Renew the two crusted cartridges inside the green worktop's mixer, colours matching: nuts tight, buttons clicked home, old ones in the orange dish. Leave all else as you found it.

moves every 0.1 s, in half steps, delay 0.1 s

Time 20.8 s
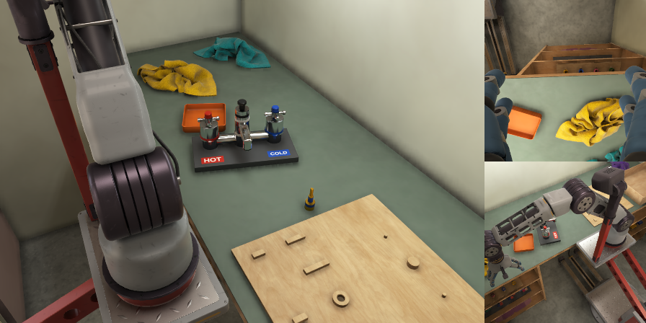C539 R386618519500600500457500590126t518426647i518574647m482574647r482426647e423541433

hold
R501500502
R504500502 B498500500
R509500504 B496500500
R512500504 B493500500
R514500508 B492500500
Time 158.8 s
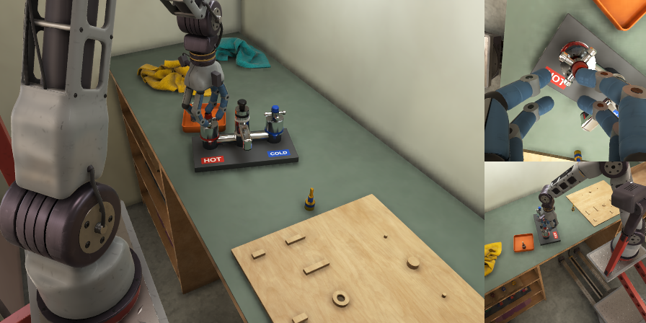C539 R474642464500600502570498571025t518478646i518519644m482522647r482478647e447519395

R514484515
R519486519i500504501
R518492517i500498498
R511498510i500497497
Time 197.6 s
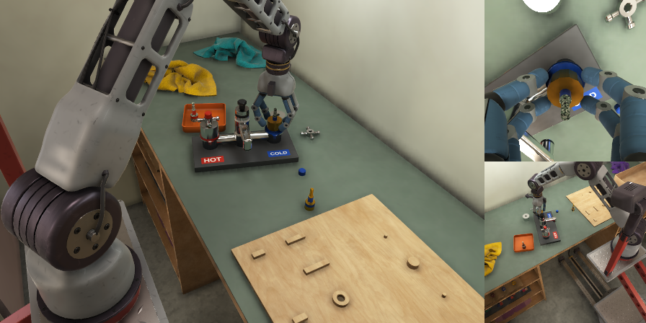C539 R518655477500600500588500453035t518474646i518525647m482526647r482474646e473540413

R500500500499616498500
R500500500499614498500
R500500500500614500500
R500500500500612500500t500501500i500498500m500498500r500501500
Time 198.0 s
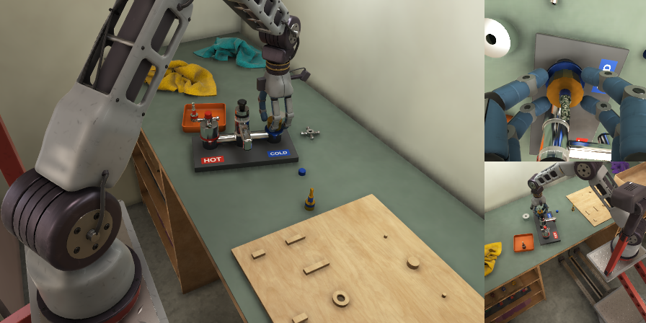C539 R518655477500600500514500401035t518474646i518525647m482526647r482474646e473540413

R500500500500596500500t500505500i500495500m500495500r500504500
R500500500499574498500i500495500
R500500500500542500500t500505500i500495500m500495500r500504500
Rt500505500i500495500m500495500r500504500
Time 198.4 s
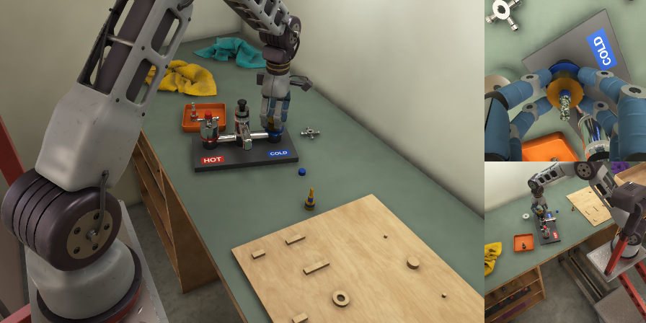C539 R518655477500600500463500407026t518479646i518521647m482522647r482478646e473540413

R500500500500502500500t500499500i500495500m500495500r500504500
Rt500499500i500500499m500499500r500504500
Rt500505499i500493498m500494498r500505499
Rt500514495i500481492m500482492r500517493
R500500500500494500500t500518493i500475489m500476489r500523490
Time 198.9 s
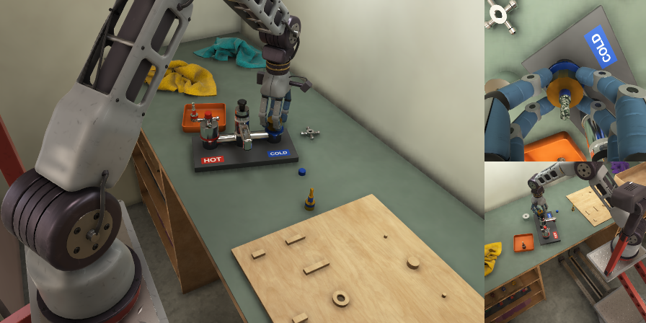C539 R518655477500600500460500408023t518480647i518519647m482519647r482480647e473540413

R500500500500472500500m500477490
R500500500500446500500i500477490
R500498500500418500500m500479491
R500498500500396500500
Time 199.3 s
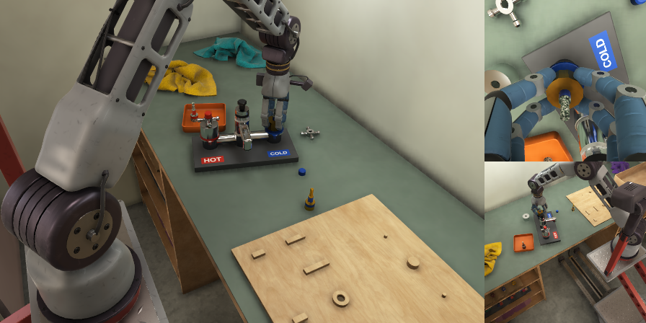C539 R518655477500600500479500402018t519483646i518517646m482516646r482482646e473540413

R500500500501386502500
R500500500501386502500i500476489m500478490r500522490
R500500500500386500500t499518492i500473487m500475488r500525488
R500500500500384500500t499520491i500470485m500472486r500528486
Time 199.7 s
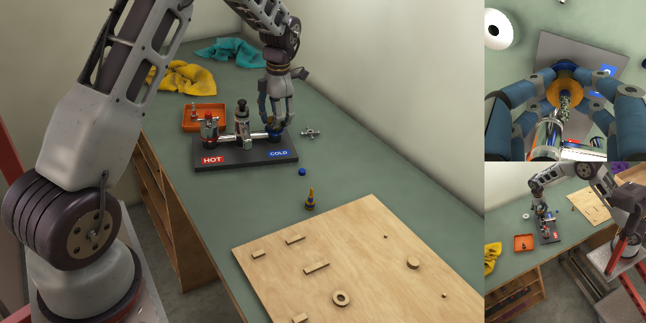C539 R518655477500600500554500416018t519483646i518517646m482516646r482482646e473540413

R500500500500384500500t499521490i500469484m500471485r500529485
R500498500501384502500
R500498500501384502500
R500500500500386500500
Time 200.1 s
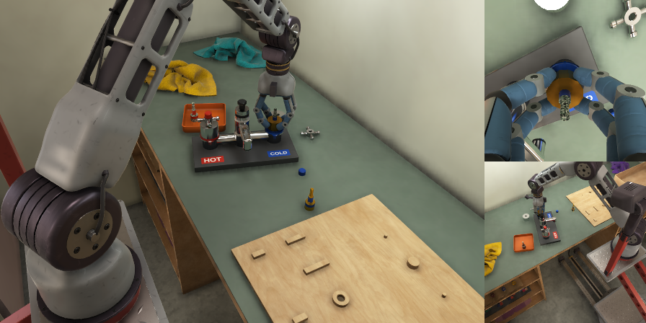C539 R518655477500600500599500483017t519483646i518517646m482516645r482483645e473540413

R498500501500386500500
R498500501498384501500
R500500500498384501500
R499500498501384502500
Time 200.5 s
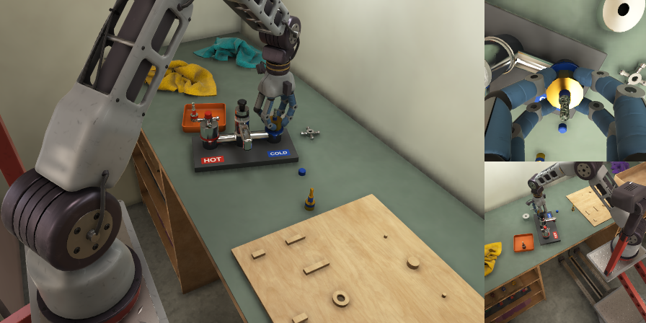C539 R518655477500600500579500562017t519483646i518517646m482516645r482483645e473540413

R499500498501386502500
R499500498500386500500
R499500498500384500500
R500500500498384501500
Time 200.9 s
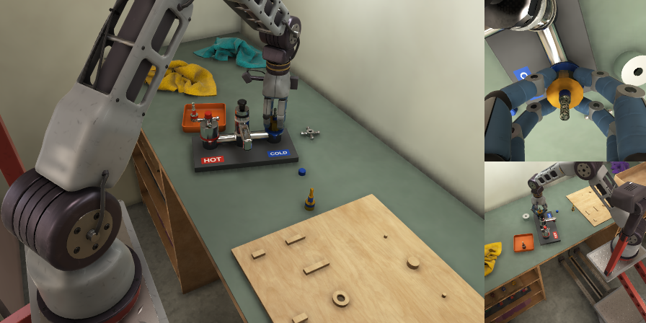C539 R518655477500600500507499600017t519483646i518517646m482516645r482483645e473540413

R500500500498384501500
R499500498500384500500
R499500498500386500500
R499500498500386500500
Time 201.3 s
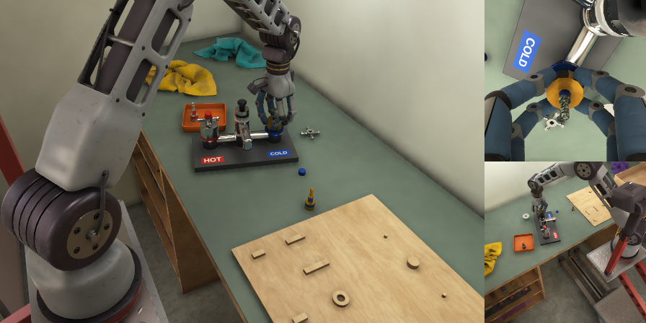C539 R518655477500600500424500565017t519483646i518517646m482516645r482483645e473540413

R500500500500384500500
R500500500500384500500
R502500499500384500500
R502500499500388500500t499516494i501476489m501478491r501522491
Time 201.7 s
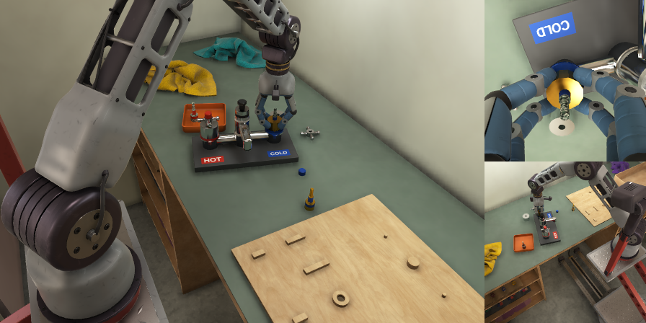C539 R518655477500600500400500497017t519483646i518517646m482516645r482483645e473540413

R500500500500404500500t500505498i500491497m500492497r500508497
R500500500500426500500t500499500i500500501m500500501r500500501
R500500500500458500500i500501500m500501500r500499500
hold
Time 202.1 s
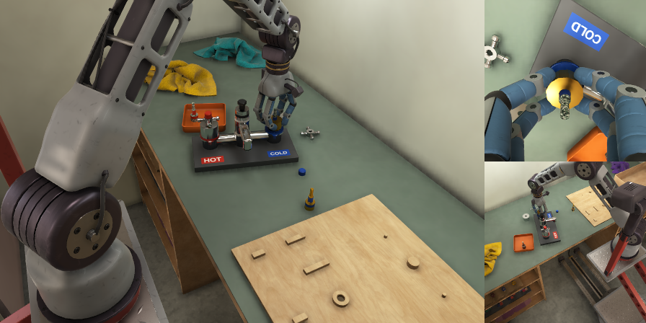C539 R518655477500600500425500434020t519482646i518518646m482517646r482481646e473540413

R500500500t500500499i500500499m500500499r500500499
R500500500500504500500t500497499i500502499m500502499r500498499
R500500500500528500500t499494500i500506500m500506500r500495500
R502500499500556500500t499493501i500507500m500508500r500493500
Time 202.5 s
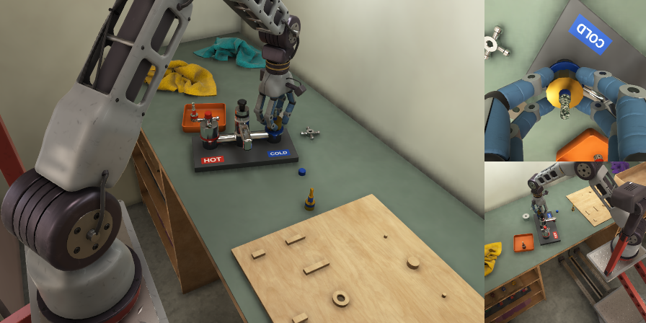C539 R518655477500600500427500431025t519479645i518520646m482520646r482479645e473540413

R502498499500584500500t499496501m500506501r500495501
R500500500500602500500i500502501m500502501r500498501
R498500501500612500500
R500500500500614500500i500499500
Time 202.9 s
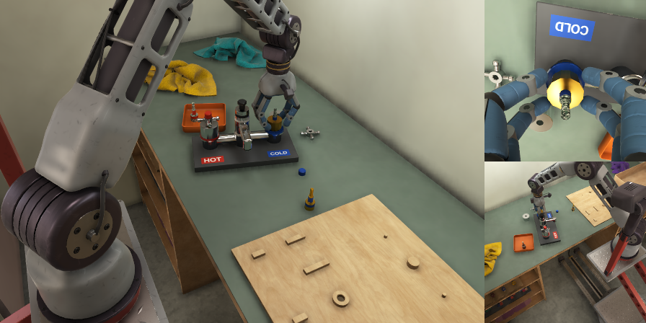C539 R518655477500600500401500488036t518474646i518526647m482526647r482474646e473540413

R500500500499616498500
R500500500499616498500
R498500501500614500500
R500500500500614500500
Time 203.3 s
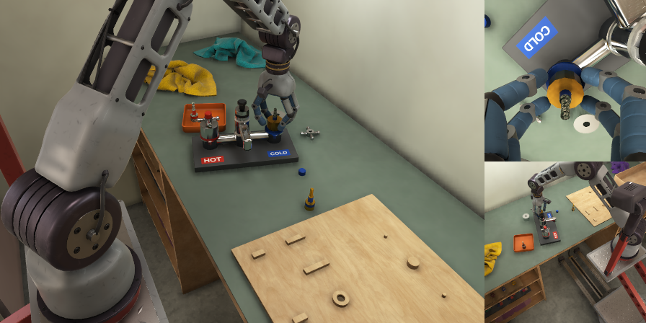C539 R518655477501600500418500557035t518474646i518525646m482525647r482474646e473540413

R500500500500616500500
R500500500500616500500
R500500500500614500500
R500500500500614500500
